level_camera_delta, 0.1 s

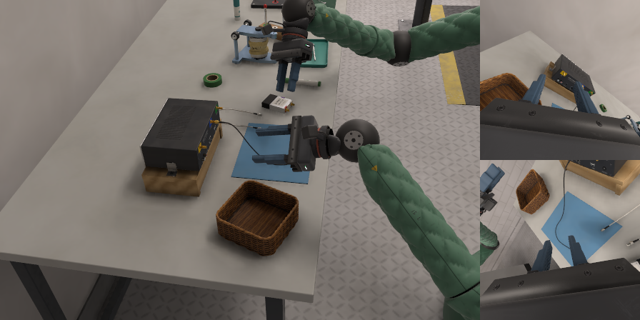R 75 702 1128, -22 72 -66, -65 39 65, 33. L -1 671 846, -94 21 27, 16 -42 89, 55. Camera 1710, -4 64 77, 100 7 0

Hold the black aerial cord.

R467524469496494494492 L482512534507497506494
